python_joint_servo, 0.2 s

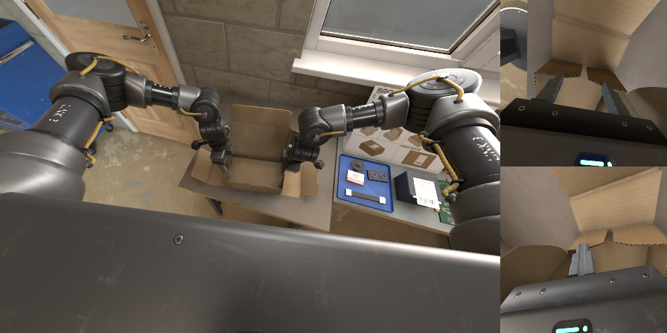R joints 82 14 -117 107 -61 -34 94, 486 -101 97, 33 6 -94, -94 9 -33, 0. L joints 80 24 -110 103 -64 -13 75, 455 153 89, 0 -7 -100, 100 -3 0, 70. Torso joints 819. Base. Camera 110 9 726, 46 6 -88, 13 -99 0
right.servo_j([1.438, 0.252, -2.036, 1.866, -1.058, -0.601, 1.638])
right.gripper.move(0.000)
left.servo_j([1.397, 0.417, -1.925, 1.794, -1.114, -0.227, 1.315])
left.gripper.move(0.070)
torso.move(0.819)
base.move(0.000, 0.000, 0.000)

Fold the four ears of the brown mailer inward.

right.servo_j([1.455, 0.349, -1.983, 1.933, -1.111, -0.528, 1.850])
left.servo_j([1.382, 0.411, -1.932, 1.773, -1.104, -0.232, 1.301])
left.gripper.move(0.072)
torso.move(0.818)
